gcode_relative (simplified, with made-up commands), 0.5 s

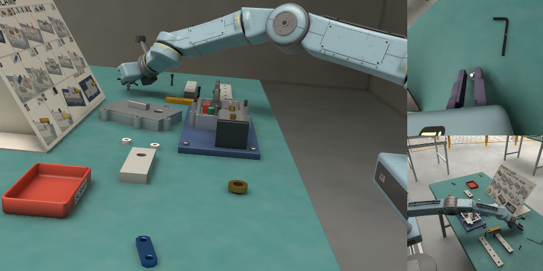R 815 -423 30, 62 -52 -59, -64 -77 0, 16. Base. Camera 571 902 317, 1 -95 -31, -100 -4 8

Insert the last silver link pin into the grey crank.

G91 G1 X0.0 Y-0.2 Z0.8 A0.0 B0.0 C0.0 S0.0
